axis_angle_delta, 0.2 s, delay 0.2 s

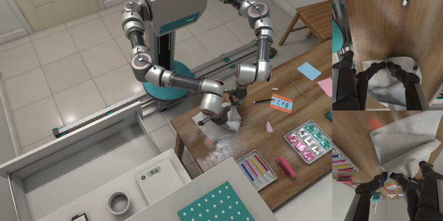R 761 -126 867, 9 44 -89, -99 11 -5, 0, tips 0 -7 146, 23 78 145, 0 10 147, -23 84 143. L 677 13 815, 6 0 -100, 100 0 6, 0, tips 0 7 145, 23 -82 144, 0 -10 146, -23 -83 143. Base. Camera 1056 -612 1857, -43 24 -87, 48 88 1

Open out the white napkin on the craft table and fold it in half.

right position: 0.0 0.0 -0.1; rotation: -0.83 0.27 -0.48 0.2; thumb: 0.0 2.0 -1.0; index: 0.0 -0.1 0.0; middle: 0.0 -2.8 -1.5; ring: 0.0 0.4 -0.2
left position: 1.3 1.3 3.6; rotation: -0.01 0.97 0.24 0.2; thumb: 0.0 -3.5 -2.7; index: 0.0 0.5 0.2; middle: 0.0 4.8 -4.0; ring: 0.0 0.5 0.2
base: 0.0 0.0 0.0
